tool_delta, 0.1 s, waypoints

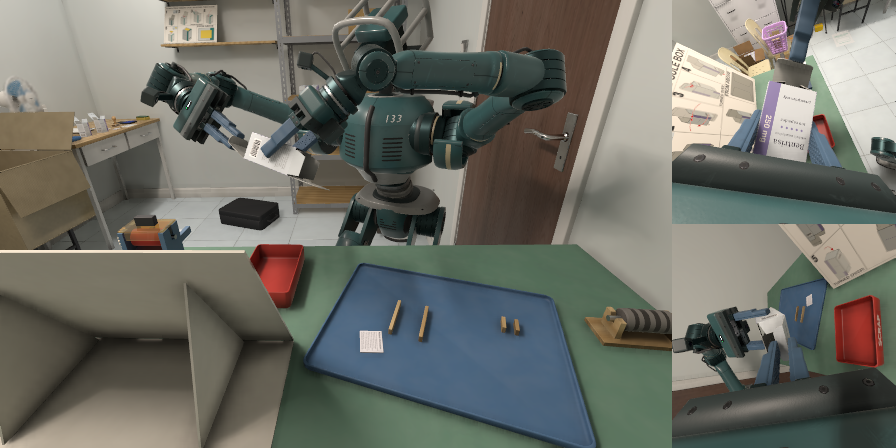R -195 130 637, 72 45 -52, -60 79 -14, 13. L -103 147 591, -77 63 0, 35 42 84, 59. Base. Camera 424, -1 44 90, 100 3 0

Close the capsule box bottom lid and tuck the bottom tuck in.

R500483516504500500499 L500500500500501499494 B501500500
